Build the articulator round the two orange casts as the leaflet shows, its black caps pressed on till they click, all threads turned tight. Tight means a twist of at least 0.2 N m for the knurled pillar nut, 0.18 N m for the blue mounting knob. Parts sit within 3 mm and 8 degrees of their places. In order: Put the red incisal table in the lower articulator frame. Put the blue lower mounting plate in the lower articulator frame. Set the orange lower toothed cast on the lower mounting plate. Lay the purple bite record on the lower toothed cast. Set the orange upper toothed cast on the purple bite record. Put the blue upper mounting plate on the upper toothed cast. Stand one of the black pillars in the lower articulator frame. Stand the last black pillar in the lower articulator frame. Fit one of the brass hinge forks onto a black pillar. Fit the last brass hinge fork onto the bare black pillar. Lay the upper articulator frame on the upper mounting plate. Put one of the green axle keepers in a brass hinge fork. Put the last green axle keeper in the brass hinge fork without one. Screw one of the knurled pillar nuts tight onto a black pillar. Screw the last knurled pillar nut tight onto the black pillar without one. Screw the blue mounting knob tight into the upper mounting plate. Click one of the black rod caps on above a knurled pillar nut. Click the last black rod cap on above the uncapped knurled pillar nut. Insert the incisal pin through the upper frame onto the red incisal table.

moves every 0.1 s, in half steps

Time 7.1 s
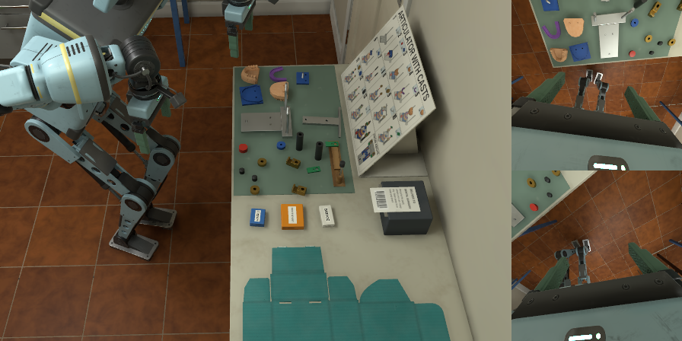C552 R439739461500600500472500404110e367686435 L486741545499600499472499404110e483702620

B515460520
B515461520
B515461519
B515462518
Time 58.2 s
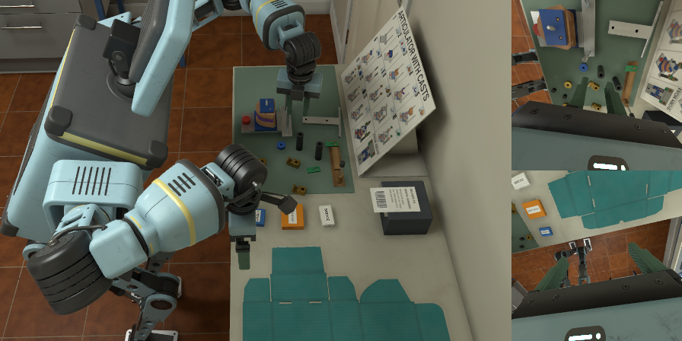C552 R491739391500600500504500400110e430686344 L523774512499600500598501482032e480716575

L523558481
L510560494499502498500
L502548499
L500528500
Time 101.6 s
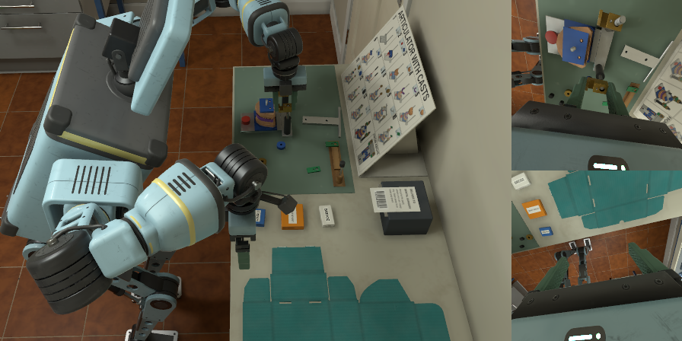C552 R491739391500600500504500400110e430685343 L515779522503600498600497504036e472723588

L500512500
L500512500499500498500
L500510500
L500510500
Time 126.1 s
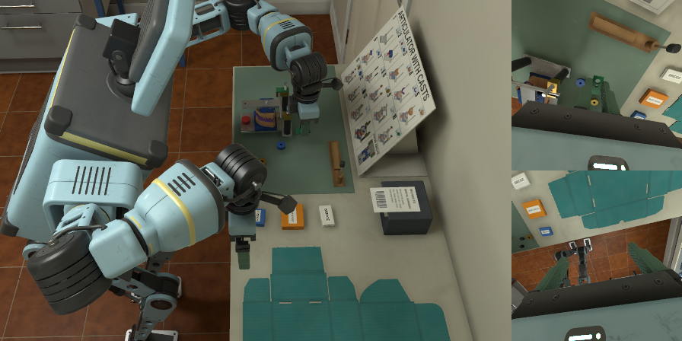C552 R491739391500600500504500400110e430686343 L526780505500600500513500401017e486728568

L450444582500510500500
L451452579501510502500
L460470563501510502500
L472492546
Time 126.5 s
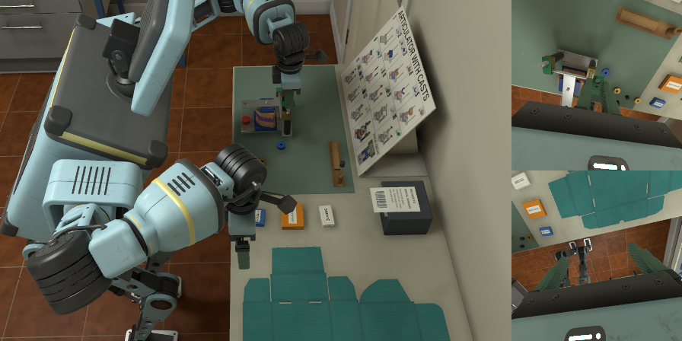C552 R491739391500600500504500400110e430686343 L517772519500600500507499400017e476724584

L486508526500504500500
L495516508500502500500
L498512501
hold
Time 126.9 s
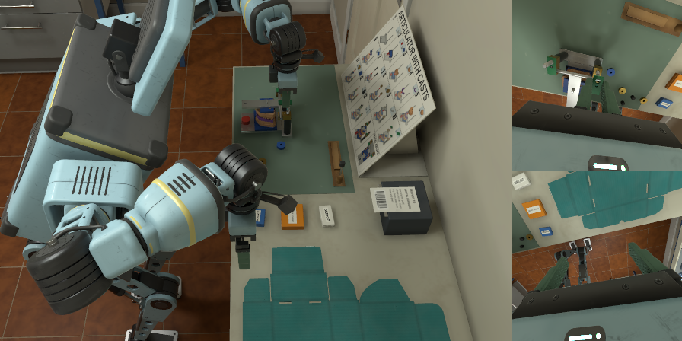C552 R491739391500600500504500400110e430686343 L515774522500600500505500400017e474726587

L500502500
hold
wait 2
L500502500
L499506498
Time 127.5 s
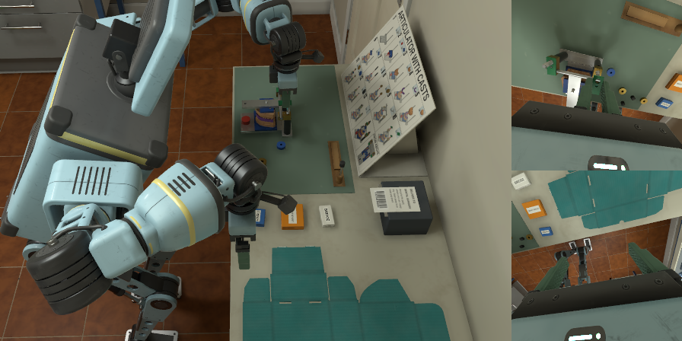C552 R491739391500600500504500400110e430686344 L515774522500600500505500400017e474726587

L499510498501500502500
L499510498
L502510499
L503510501
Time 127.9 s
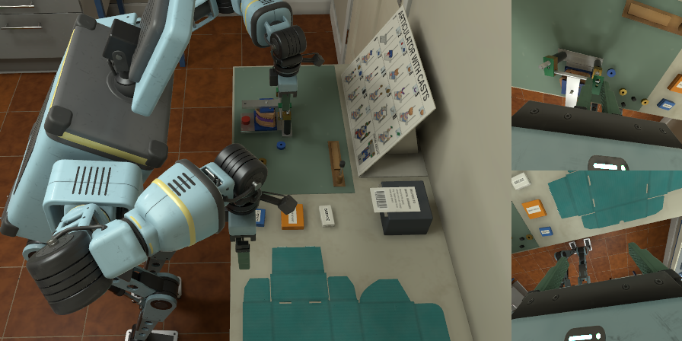C552 R491739391500600500504500400110e430686344 L515776522499600500505500400017e474727586

L503508501
L500508500
L500512500e497500499
L500510500e498498501
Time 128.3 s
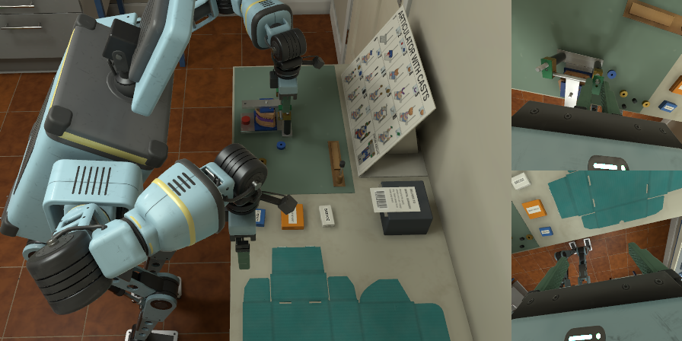C552 R491739391500600500504500400110e430686344 L516778522499600500505500400017e474727587

L500508500
L500510500
L500510500
L500510500
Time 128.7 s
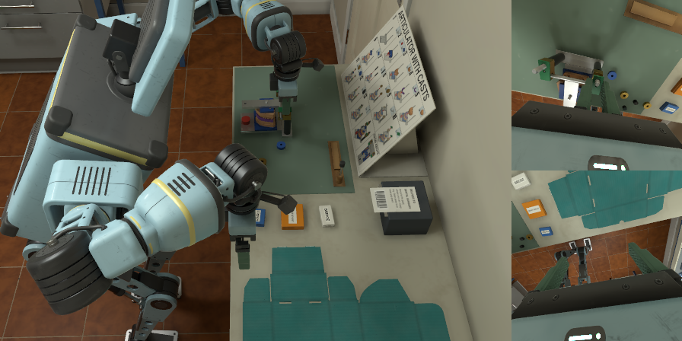C552 R491739391500600500504500400110e430686344 L516780522500600500505500400017e474728587

L500510500
L500510500
L500510500
L500510500
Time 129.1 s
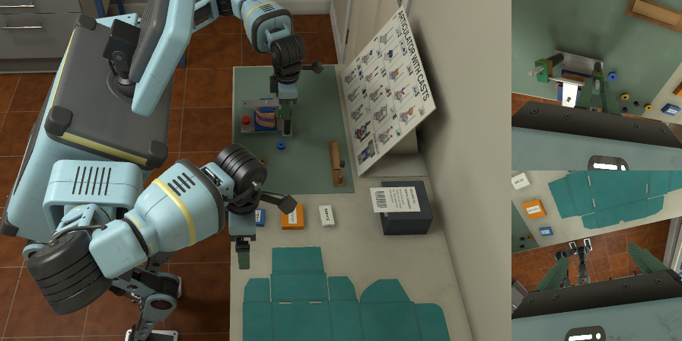C552 R491739391500600500504500400110e430686344 L516783522499600500505500400017e474729587

L500510500
L500510500
L500508500
L500500500
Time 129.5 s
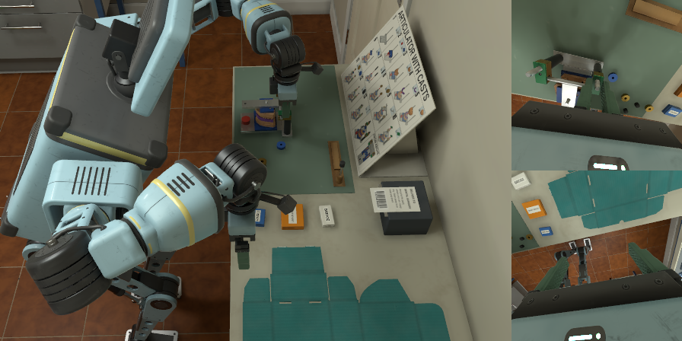C552 R491739391501600500504500400110e430686344 L516784522500600500505500400017e474730587

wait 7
L500502500
hold
L500504500
hold
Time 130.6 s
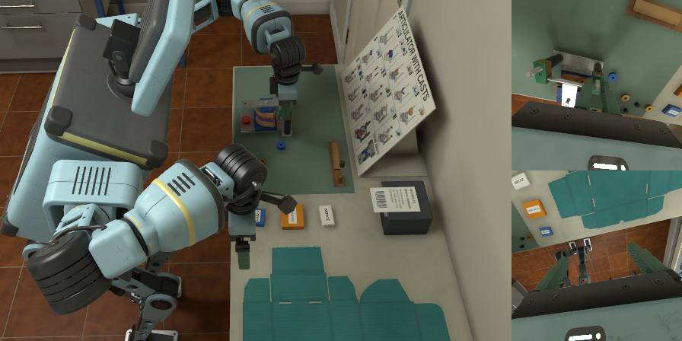C552 R491739391500600500504500400110e430686344 L516784522500600500505500400017e474730587

L500504500
hold
hold
L500502500500500500510
L500502500500500500508
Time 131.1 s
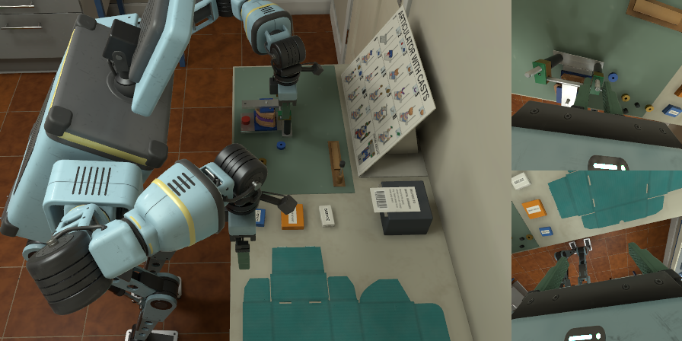C552 R491739391500600500504500400110e430686344 L515784522500600500505500400022e474730587

hold
hold
L500494500
L500474500
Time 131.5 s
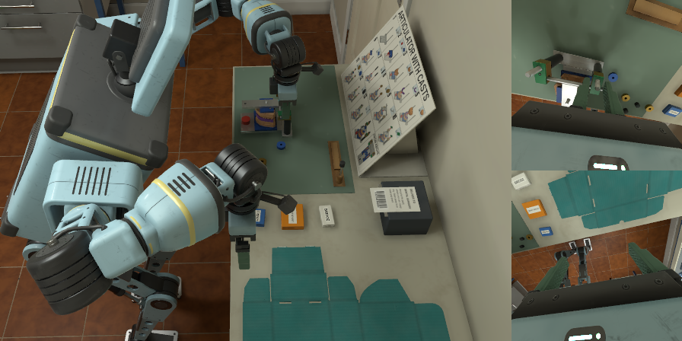C552 R491739391500600500504500400110e430686344 L515784522499600500505500400025e474730587

L499456498
L497446495500494500500
L492452488500482500512
L488478477500464500500
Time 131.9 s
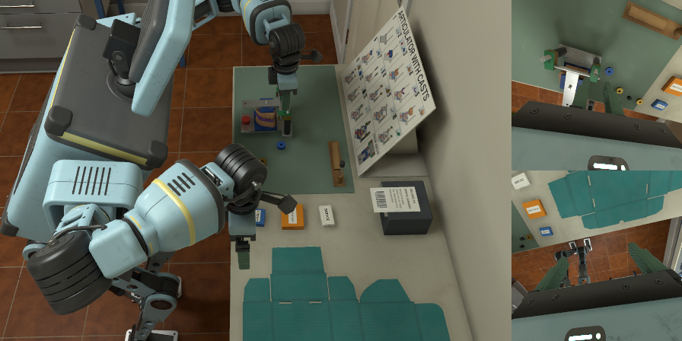C552 R491739391500600500504500400110e430686344 L514773520500600500515500401033e474725586

L480510465500448500500
L475532457502436499500e514496481
L472544452502430499500
L471546450499426498500
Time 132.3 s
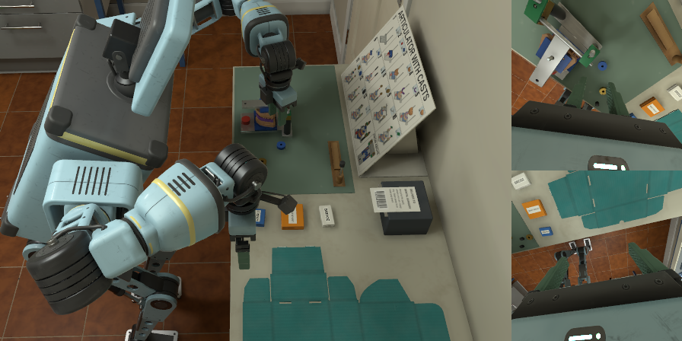C552 R491739391500600500504500400110e430686344 L509780510500600501560501420037e478725581

L471546450499424498500
L472546452499426498500
L472546452499428498500
L473546453499430498500e520510468
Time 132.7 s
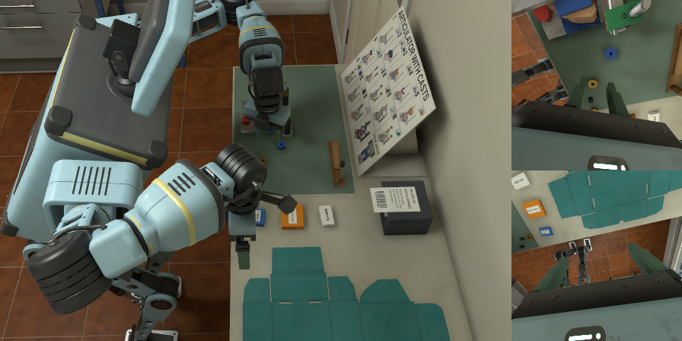C552 R491739391500600500504500400110e430686344 L503789501500600501590500457037e483729575

Re500500500 L477544460497438499500
L485540472498456501500
L489534486500474500500
L497514492
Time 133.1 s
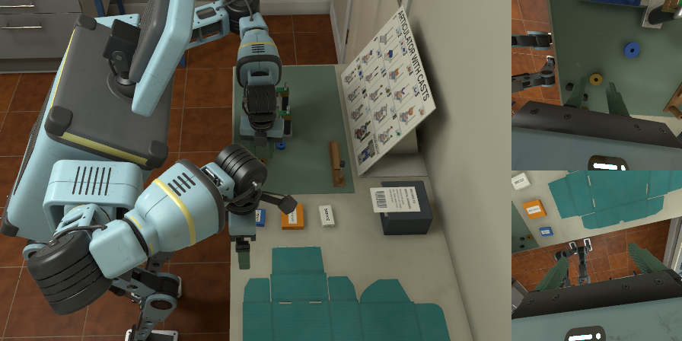C552 R491739391501600500504500400110e430686344 L499798494500600500600500491037e486732570

hold
hold
L500506500498498501500
L498516501
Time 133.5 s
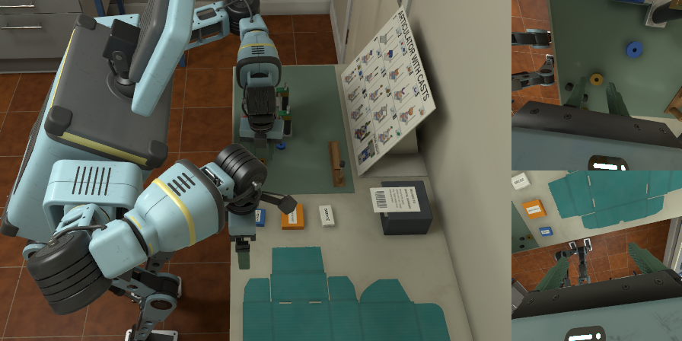C552 R491739391500600500504500400110e430686344 L499799494500600500600500492037e486733570

L498524501501498502500
L500528500
L502526499e502506499
L500518500498500501482
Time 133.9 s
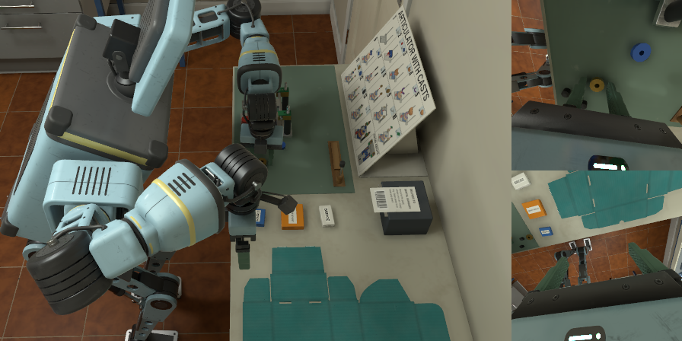C552 R491739391500600500504500400110e430686344 L499804494499600500600501493037e486736569

L500508500
hold
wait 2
L500500500500500500493
L500500500499500498504
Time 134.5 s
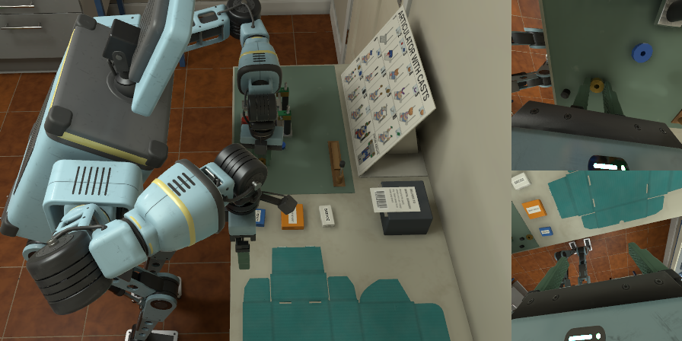C552 R491739391500600500504500400110e430686344 L499805494499600500600501493023e486736569

hold
hold
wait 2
L500480500
L501456502500498500500
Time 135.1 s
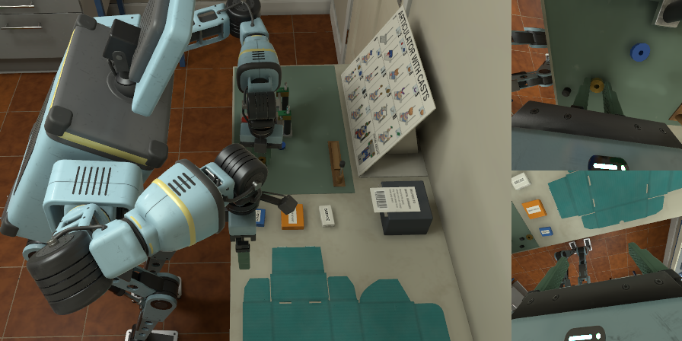C552 R491739391500600500504500400110e430686344 L499802494500600499600500493023e486735570

L505430511500482500500
L509416525500462500500
L513422539500442500500
Re500500500 L514438548501430502500e473462536
